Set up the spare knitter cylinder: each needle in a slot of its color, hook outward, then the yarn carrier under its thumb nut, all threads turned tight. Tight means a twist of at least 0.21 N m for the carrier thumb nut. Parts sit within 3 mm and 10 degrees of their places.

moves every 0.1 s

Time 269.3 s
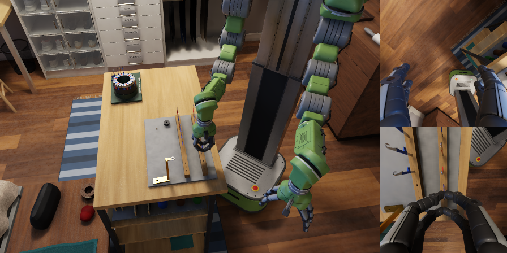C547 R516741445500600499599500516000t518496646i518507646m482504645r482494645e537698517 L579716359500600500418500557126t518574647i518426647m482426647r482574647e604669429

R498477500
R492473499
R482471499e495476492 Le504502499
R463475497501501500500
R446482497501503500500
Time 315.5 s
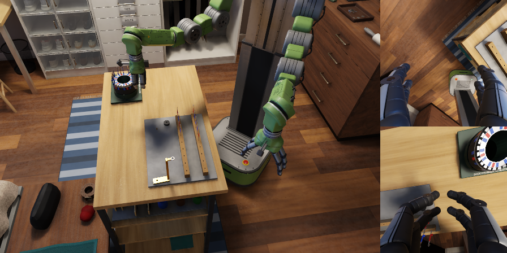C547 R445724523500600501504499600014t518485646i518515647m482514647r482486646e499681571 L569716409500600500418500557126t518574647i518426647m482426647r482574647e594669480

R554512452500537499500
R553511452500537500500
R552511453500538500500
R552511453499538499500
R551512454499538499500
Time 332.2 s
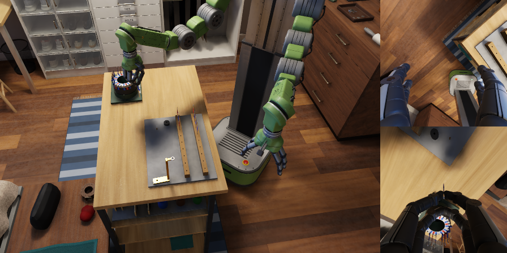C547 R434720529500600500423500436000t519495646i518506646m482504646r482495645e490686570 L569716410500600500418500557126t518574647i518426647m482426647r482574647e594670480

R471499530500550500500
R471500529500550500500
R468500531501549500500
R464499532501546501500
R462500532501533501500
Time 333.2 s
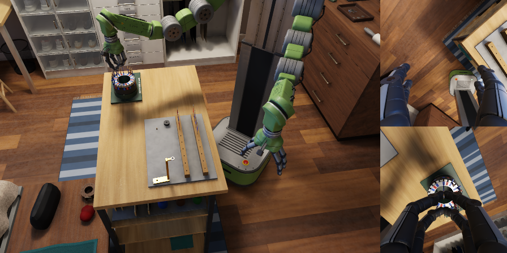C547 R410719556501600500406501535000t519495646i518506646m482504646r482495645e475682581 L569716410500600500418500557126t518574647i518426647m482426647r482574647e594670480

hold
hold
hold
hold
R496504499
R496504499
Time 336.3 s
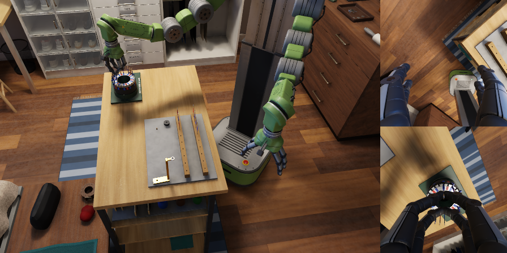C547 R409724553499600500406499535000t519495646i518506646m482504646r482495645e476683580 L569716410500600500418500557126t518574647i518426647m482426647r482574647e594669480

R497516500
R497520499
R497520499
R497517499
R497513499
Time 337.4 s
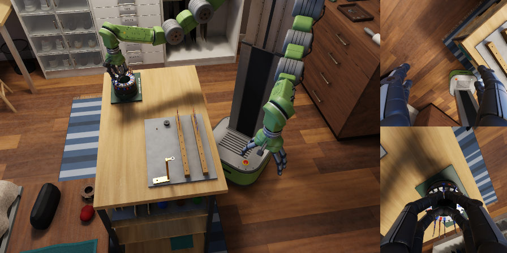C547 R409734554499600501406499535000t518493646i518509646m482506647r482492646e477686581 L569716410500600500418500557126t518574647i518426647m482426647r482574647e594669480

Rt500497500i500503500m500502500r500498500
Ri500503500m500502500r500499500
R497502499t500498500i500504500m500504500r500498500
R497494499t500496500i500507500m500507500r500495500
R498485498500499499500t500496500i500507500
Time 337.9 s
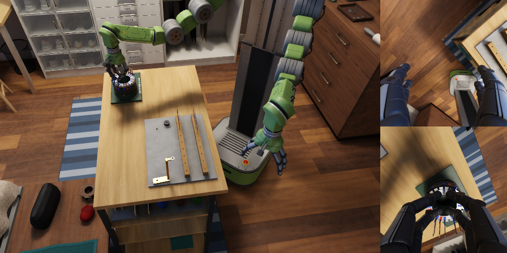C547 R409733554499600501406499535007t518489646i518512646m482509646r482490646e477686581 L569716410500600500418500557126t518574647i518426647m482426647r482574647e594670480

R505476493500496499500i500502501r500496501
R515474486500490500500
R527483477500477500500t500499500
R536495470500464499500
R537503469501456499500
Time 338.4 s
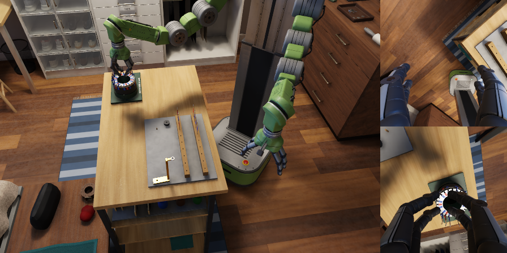C547 R420722545499600500400499504014t518485646i518515647m482515646r482485647e483687577 L569716410500600500418500557126t518574647i518426647m482426647r482574647e594669480

R534507469501451499500
R531510470500450499500
R531510469500450499500
R532510468500450499500
R534510466500450499500
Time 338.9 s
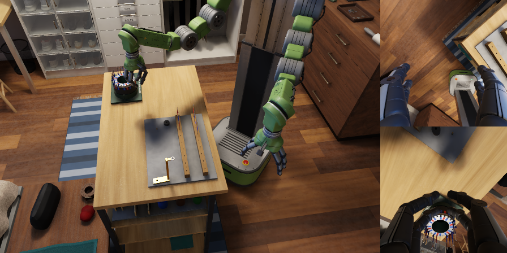C547 R438724529499600500434500425014t518485646i518515647m482515646r482485647e494690572 L569716410500600500418500557126t518574647i518426647m482426647r482574647e594669480

R535510465500450499500
R536510466500451499500
R538509465500450499500
R539509465500450499500
R540509466500451500500
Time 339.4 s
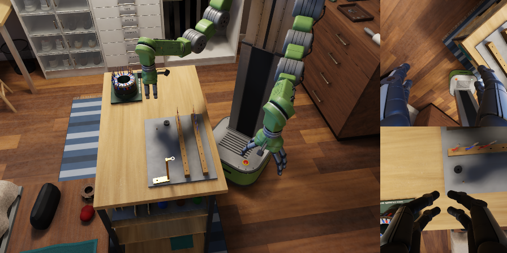C547 R459728510500600500519500402014t518485646i518515647m482515646r482485647e505690565 L569716409500600500418500557126t518574647i518426647m482426647r482574647e594669480

R541509467499451500500
R543509468499451499500
R544509468500450499500
R545509469500450500500
R546509469500451500500
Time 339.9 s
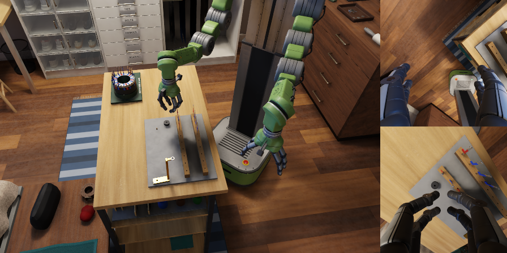C547 R482732493500600500589501455014t518485646i518515647m482515646r482485647e515689559 L569716410500600500418500557126t518574647i518426647m482426647r482574647e594670480

R551509468500454499500
R554510467500458499500
R549509470499471499500
R540508475499485499500
R527506482
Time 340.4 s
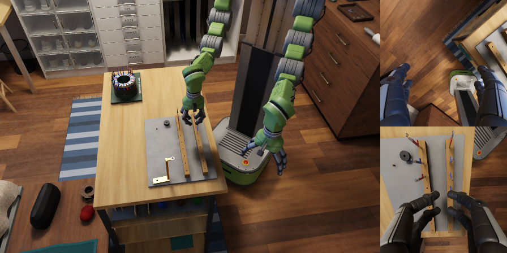C547 R507736477500600501599500515014t518485646i518515647m482515646r482485647e525687550 L569716409500600500418500557126t518574647i518426647m482426647r482574647e594670480

R515504489
R506503495499500500500
hold
Re504478501
hold
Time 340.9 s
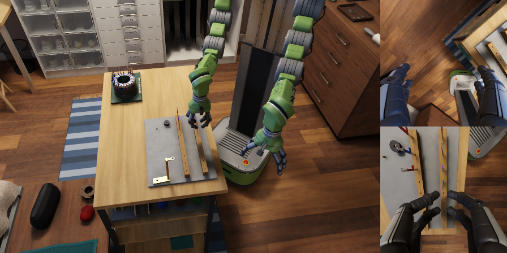C547 R512737474500600500599500516014t518485646i518515647m482515646r482485647e527687548 L569716410500600500418500557126t518574647i518426647m482426647r482574647e594670480

Re504478500
Re504477500
Re504477500
R499501500
Re504477500
Re504477500
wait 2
R498512501
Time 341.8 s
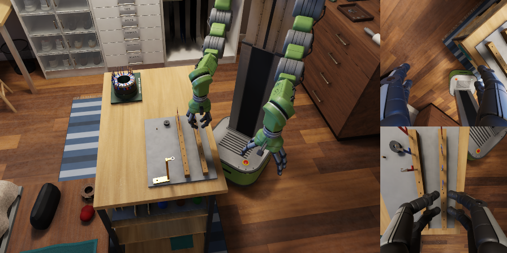C547 R512737474500600500599500516014t518485646i518515647m482515646r482485647e527687548 L569716410500600500418500557126t518574647i518426647m482426647r482574647e594670480

R497522502
R498524503501501499500
R498517501t500502500i500497500m500498500r500503500
R498510500500500500500t500504500i500495500m500496500r500505500
R498504500i500495500m500496500r500505500
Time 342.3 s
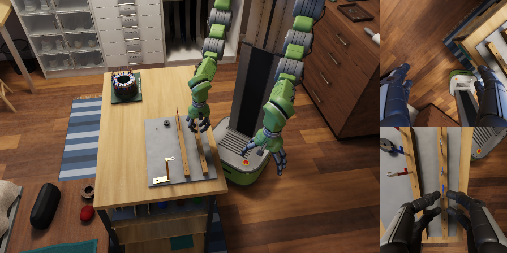C547 R512745475500600501599499515010t518487646i518513647m482513646r482488647e527690549 L569716409500600500418500557126t518574647i518426647m482426647r482574647e594670480

Rt500504500i500494500m500495500r500505500
Rt500504500i500494500m500495500r500505500
Rt500504500i500494500m500495500r500505500
Rt500504501m500495500r500504500
R499501500t500504498i500491496m500493497r500508497
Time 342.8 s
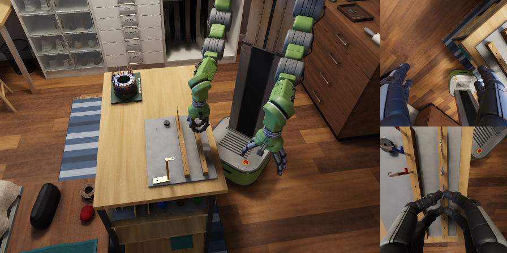C547 R512745475500600500599500516000t518492647i518507648m482507647r482494647e527690549 L569716410500600500418500557126t518574647i518426647m482426647r482574647e594670480

R499499500t500514492i500477486m500479488r500522487
R499495499t500523485i500465475m500467477r500534476
R498489499t500525483i500464473m500465474r500535473
R498482500t500526484i500464474m500465475r500535474
R497477500
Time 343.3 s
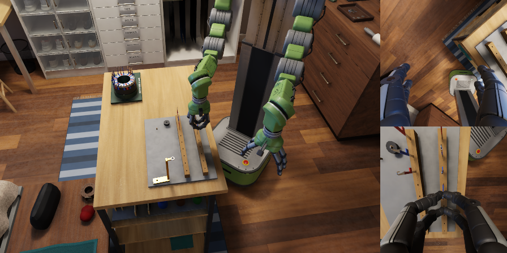C547 R512738475500600500599500515000t518494645i518505646m482505645r482496645e527688549 L569716409500600500418500557126t518574647i518426647m482426647r482574647e594670480

R491473499t500524485
R481471498500502500500
R461475496500507500500
R442483497501512500500
R431489504501519500500
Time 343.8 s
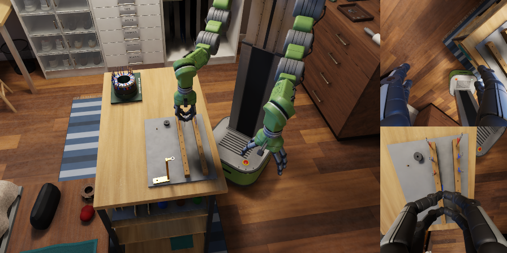C547 R493725475500600501600500503000t518494645i518505646m482505645r482496645e519680546 L569716410500600500418500557126t518574647i518426647m482426647r482574647e594670480

R430493515500525500500
R435495530500529500500
R442495543500529500500
R449496553500529501500
R453497557500529501500
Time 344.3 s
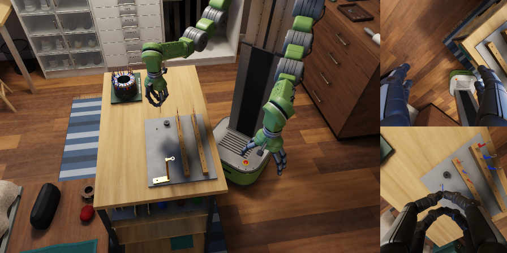C547 R463722496500600500588500453000t519494645i518505646m482505645r482496645e505680555 L569716410500600500418500557126t518574647i518426647m482426647r482574647e594670480

R455498558500529500500
R455498558501529500500
R456499558501529500500
R456499559501530500500
R456498560501530500500
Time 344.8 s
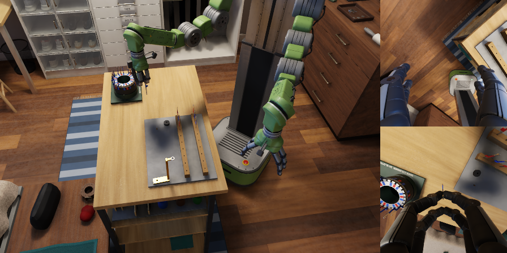C547 R444720525500600499556499417000t518494645i518505646m482505645r482496645e498684571 L569716409500600500418500557126t518574647i518426647m482426647r482574647e594669480

R457498560501528500500
R457498560501525500500
R459499557501520500500
R463500550501513500500
R470501540501507500500
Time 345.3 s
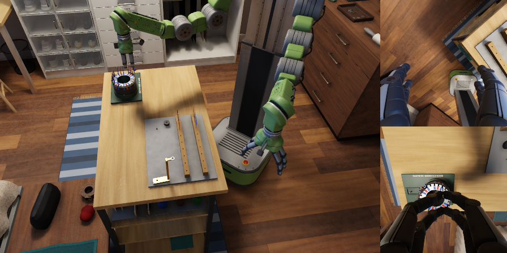C547 R423718559500600500518500402000t518494645i518505646m482505645r482496645e488683584 L569716410500600500418500557126t518574647i518426647m482426647r482574647e594669480

R480505524
R489509512
R494508504
hold
hold
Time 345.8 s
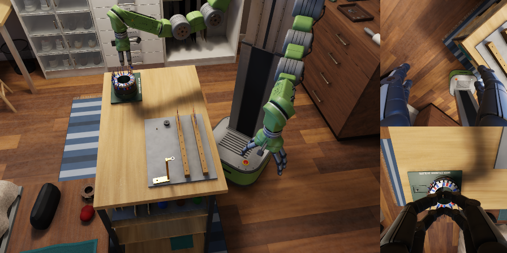C547 R420719564500600500517500401000t518494645i518505646m482505645r482496645e486683587 L569716409500600500418500557126t518574647i518426647m482426647r482574647e594669480

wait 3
R497503499
R497504499
hold
R497503499
hold
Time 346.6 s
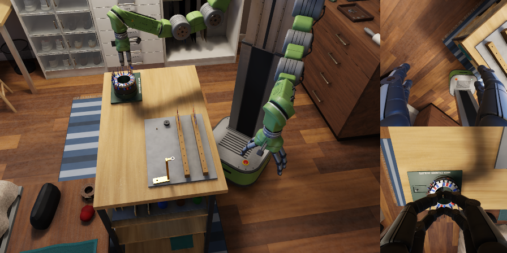C547 R419720564500600500517500401000t518494645i518505646m482505645r482496645e486683587 L569716410500600500418500557126t518574647i518426647m482426647r482574647e594669480

hold
R498503499499500500500
R500504499498500500500
R502505499498500500500
R503505499498500499500
R501506500
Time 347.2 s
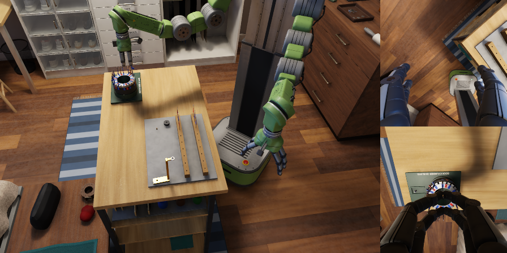C547 R421720564500600497517498401000t518494645i518505646m482505645r482496645e487685588 L569716410500600500418500557126t518574647i518426647m482426647r482574647e594669480

R499508500e508502502
R498509499e508502502
R497509499500500500500e508501502
R497509499e507501502
R497507499e507500501
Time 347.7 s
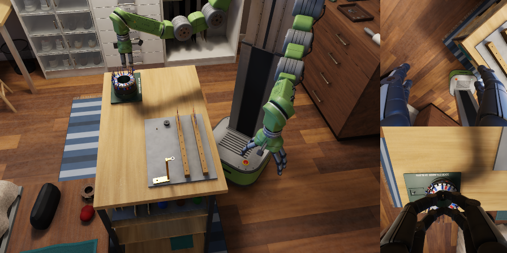C547 R421723564500600497517497401000t518494645i518505646m482505645r482496645e488685588 L569716410500600500418500557126t518574647i518426647m482426647r482574647e594669480

R497506499e507500501 Le505502500
hold
hold
hold
R497506499
R496510499
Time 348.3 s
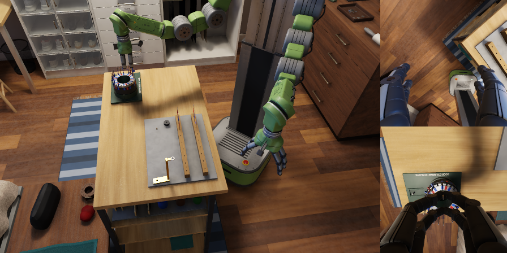C547 R421724564500600497517497401000t518494645i518505646m482505645r482496645e488685588 L569716410500600500418500557126t518574647i518426647m482426647r482574647e594669480

R497515499
R497519499
R498519500
R498516500
R498512499
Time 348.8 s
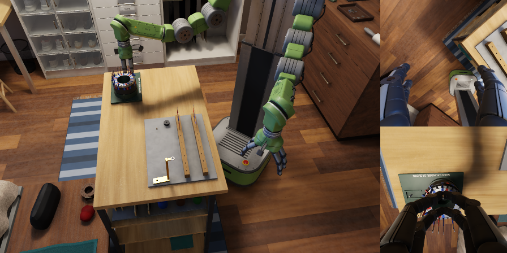C547 R421732564500600497517497401000t518494645i518505646m482505645r482496645e489689589 L569716410500600500418500557126t518574647i518426647m482426647r482574647e594669480

R497508499t500519489i500472482m500473483r500528482
Rt500507497i500489495m500490495r500510495
Rt500499500i500501500m500501500r500499500
Rt500499500r500499500
Rt500499500i500501500m500501500r500499500
Rt500499499i500501499m500501499r500499499
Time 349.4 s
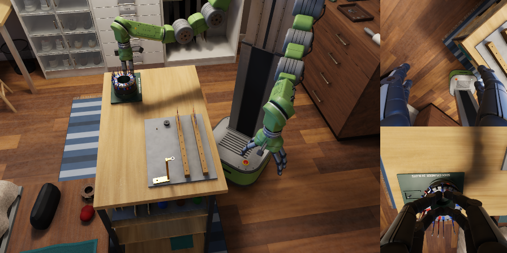C547 R421733564500600497517497401001t518491646i518508646m482508646r482493646e489690589 L569716410500600500418500557126t518574647i518426647m482426647r482574647e594669480

Rt500499499
hold
R498501499t500498500i500502500m500502500r500498500
R498494499t500495501i500506501m500505501r500494501
R499485498500499500500t500496501i500506501m500506501r500493501
R505476491500498500500
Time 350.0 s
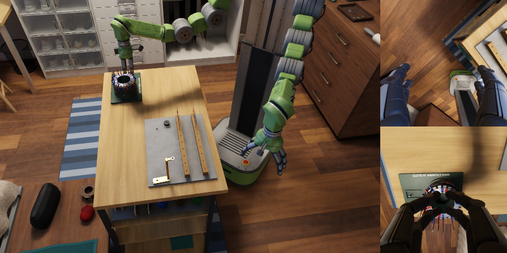C547 R421730563500600497517497402010t518487646i518513647m482512646r482488646e489688588 L569716410500600500418500557126t518574647i518426647m482426647r482574647e594669480

R513474482500494500500t500499501m500503501
R525484466500485500500i500501500
R535498453501476499500
R542508445501469499500
R544512444501466499500
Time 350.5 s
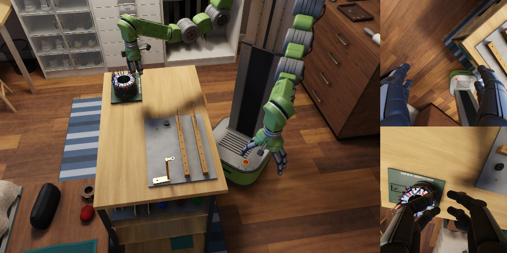C547 R436723544500600498548498412013t518485647i518514647m482515647r482485646e497686581 L569716410500600500418500557126t518574647i518426647m482426647r482574647e594669480

R545514444500464500500
R545514445500464500500
R546514446500464500500
R547514446500464500500
R547514446500464500500
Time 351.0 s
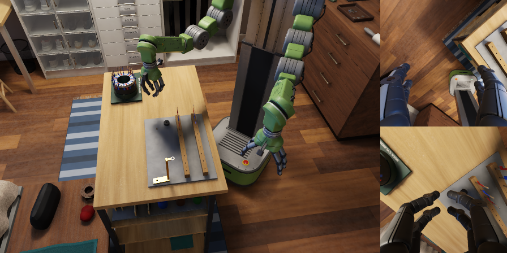C547 R460729515501600500592499460013t518486647i518515647m482515647r482485646e507688570 L569716410500600500418500557126t518574647i518426647m482426647r482574647e594669480

R547514447500464500500
R547514448500467500500
R545513450499471500500
R539511456499481500500
R531509463499490500500
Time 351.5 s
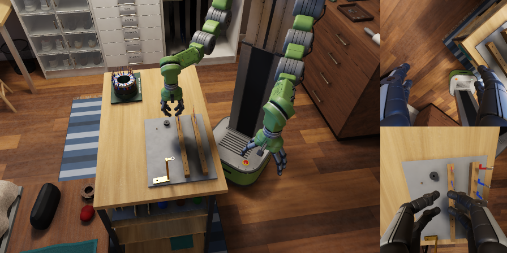C547 R484735488500600501599500513013t518486647i518515647m482515647r482485646e515686556 L569716409500600500418500557126t518574647i518426647m482426647r482574647e594669480

R520507474
R511505485
R503503493
R499502497
hold
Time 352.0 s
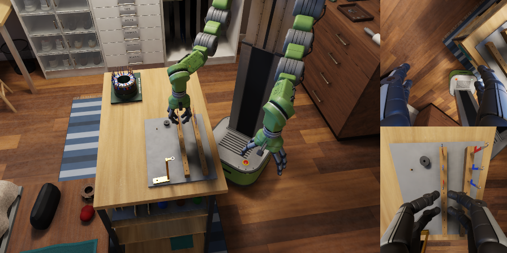C547 R490737480500600501599500516013t518486647i518515647m482515647r482485646e517685551 L569716410500600500418500557126t518574647i518426647m482426647r482574647e594669480

hold
hold
hold
R499501500
R499500500
hold
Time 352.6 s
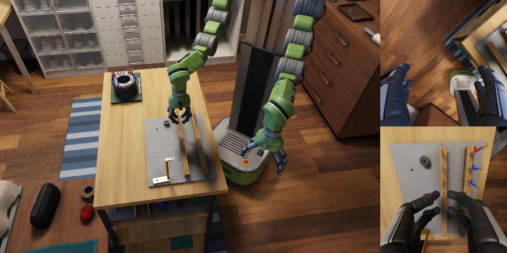C547 R490736480500600500599500516013t518486647i518515647m482515647r482485646e517685551 L569716409500600500418500557126t518574647i518426647m482426647r482574647e594669480

hold
hold
R498514501
R498524502
R498524503
R498517501t500503500i500497500m500497500r500502500
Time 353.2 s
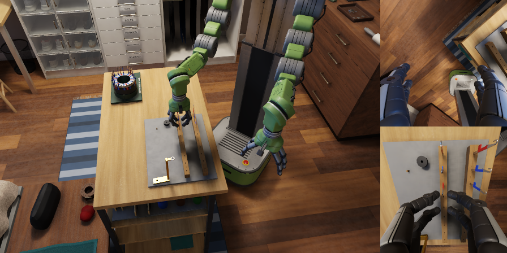C547 R490743481500600500599500516013t518486647i518515647m482515647r482485646e518688552 L569716409500600500418500557126t518574647i518426647m482426647r482574647e594669480

R499511501t500505500i500495500m500495500r500505500
Rt500505500i500495500m500495500
Rt500505500i500494500m500495500r500505500
R498501499t500505500i500494500m500495500r500505500
Rt500505500i500495500m500495500r500505500
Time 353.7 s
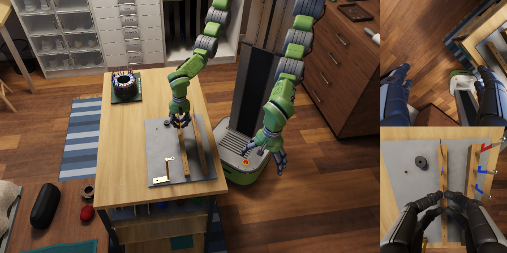C547 R490745482500600500599500516001t518492647i518509647m482509647r482491647e518689553 L569716410500600500418500557126t518574647i518426647m482426647r482574647e594669480

Rt500501499i500498499m500498499r500502500
Rt500511494i500483491m500486492r500514493
Rt500520488i500470481m500472483r500527483
Rt500527482i500462472m500464474r500535474
Rt500526483i500463473m500466475r500534475
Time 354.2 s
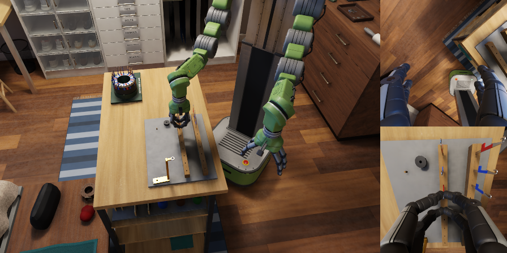C547 R490745482500600500599500516000t519495646i518506646m482504645r482495645e518689552 L569716409500600500418500557126t518574647i518426647m482426647r482574647e594669480

R499501499i500464474r500534476
R499499499t500525484
R498494499
R498489500
R498483500
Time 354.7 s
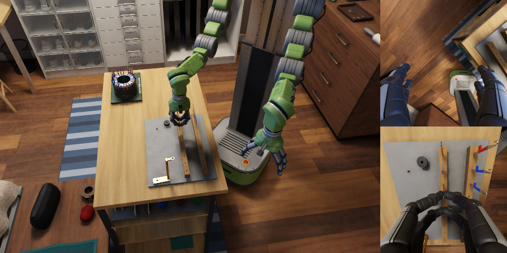C547 R490741482500600500599500516000t519495645i518506646m482504645r482495645e518688552 L569716409500600500418500557126t518574647i518426647m482426647r482574647e594669480

R498478500
R493472503
R485470509500497499500
R471472521500489499500
R460475532501478500500
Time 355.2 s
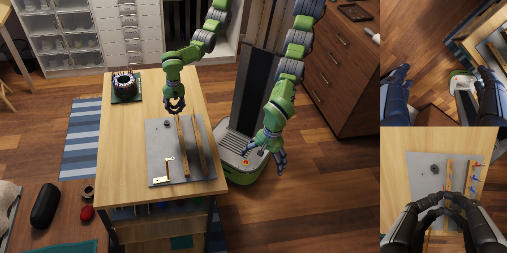C547 R482726488500600499596500526000t519495645i518506646m482504645r482495645e515683554 L569716409500600500418500557126t518574647i518426647m482426647r482574647e594669480

R454480539501466500500
R452482541500457500500
R450484543501453500500
R450484544501452500500
R449485544501451500500
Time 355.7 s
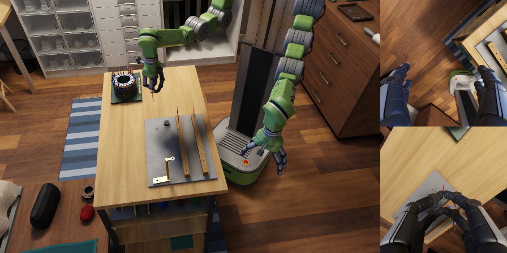C547 R459716512501600499550500587000t519495645i518506646m482504645r482495645e506674566 L569716410500600500418500557126t518574647i518426647m482426647r482574647e594669480

R448485545501451500500
R446485545500451500500
R444485545500451500500
R444486545500451501500e478480515
R443487545500451501500e476486513
